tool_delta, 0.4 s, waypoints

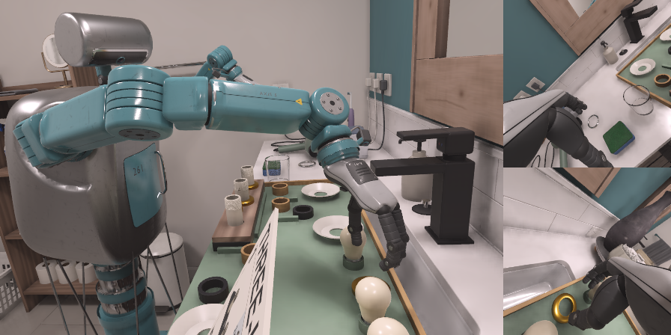R 158 274 447, 0 100 0, 35 0 -94, 57, tips 15 11 125, 24 83 126, 6 83 125. L -3 141 1177, 0 100 0, -99 0 11, 96, tips 15 12 123, 21 -106 124, 4 -106 125. Base. Camera 368, -3 28 96, 100 9 0

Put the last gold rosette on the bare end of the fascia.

R500500524500500500510t500495500i500505500m500505500 L500500500
